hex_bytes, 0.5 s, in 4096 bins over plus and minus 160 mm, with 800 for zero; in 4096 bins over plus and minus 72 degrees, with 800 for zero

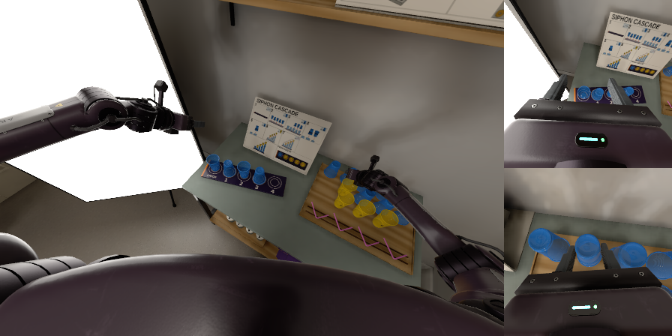R 512 719 456, 20 75 63, 95 0 -30, 48. L -224 415 493, 29 66 69, 93 -1 -38, 78. Base. Camera 1562, 0 83 56, 100 0 0

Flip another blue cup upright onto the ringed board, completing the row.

8DC7F870D8008008009177AE9C086C7068957FD4AA800800800
